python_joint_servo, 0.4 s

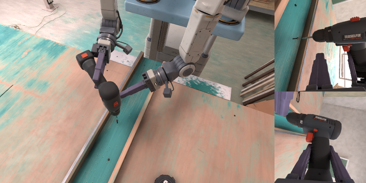R joints 7 45 133 156 78 -96, 810 -157 240, 94 27 -19, 14 17 98, 43. L joints -17 55 118 144 61 91, 766 -89 145, 58 -71 -40, 21 -34 92, 0. Torso joints 770. Camera 1069 71 659, -54 -19 -82, -38 92 4
right.servo_j([0.127, 0.792, 2.321, 2.730, 1.358, -1.678])
right.gripper.move(0.043)
left.servo_j([-0.288, 0.967, 2.064, 2.518, 1.071, 1.585])
left.gripper.move(0.000)
torso.move(0.770)

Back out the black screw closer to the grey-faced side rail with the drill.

right.servo_j([0.292, 0.737, 2.138, 2.489, 0.980, -1.138])
right.gripper.move(0.033)
left.servo_j([-0.206, 0.975, 1.955, 2.261, 0.920, 1.301])
